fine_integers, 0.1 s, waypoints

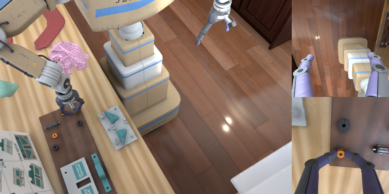R 261 -423 745, 0 0 -100, 1 -100 0, 15, tips 0 -15 146, 0 16 146. L 357 200 972, 0 0 -100, 0 -100 0, 126, tips 0 75 146, 0 -74 147. Base. Camera 885 -406 1778, -44 24 -86, 50 87 -1
26059,-42318,74472,-31403,-203,7,1450,0,-1492,14578,0,1619,14605,35670,19954,97167,-31410,-10,39,12610,0,7456,14602,0,-7401,14657,0,0,0

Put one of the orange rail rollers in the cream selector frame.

26056,-42310,74472,-31403,-205,10,154,0,-254,14029,0,-266,13762,35653,19967,97176,-31425,-9,39,12610,0,7456,14602,0,-7401,14657,-3,-42,4
